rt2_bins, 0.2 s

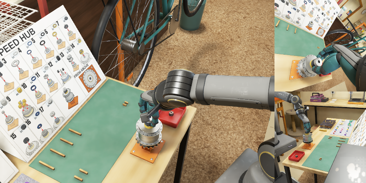R 374 140 132, -1 0 -100, 94 -33 -1, 29, tips 12 18 104, 20 60 106, 5 60 105. Camera 14 538 722, 53 -51 -68, -69 -72 1

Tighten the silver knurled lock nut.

0 128 128 128 128 129 211 162 128 128 128 128 128 128 128 128 128
